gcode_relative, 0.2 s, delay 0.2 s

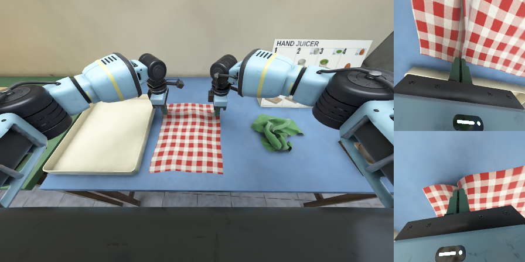R 612 -91 57, 3 -1 -100, -100 3 -3, 3. L 620 147 57, 2 0 -100, -100 2 -2, 3. Base. Head 0 54. Camera 190 0 493, 59 0 -81, 0 -100 0

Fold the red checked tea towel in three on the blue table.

T1 G91 G1 X-36.1 Y2.0 Z24.2 A0.0 B-2.5 C0.0 S5.3
T2 G91 G1 X-36.9 Y1.8 Z23.6 A-0.5 B-1.2 C0.1 S4.5
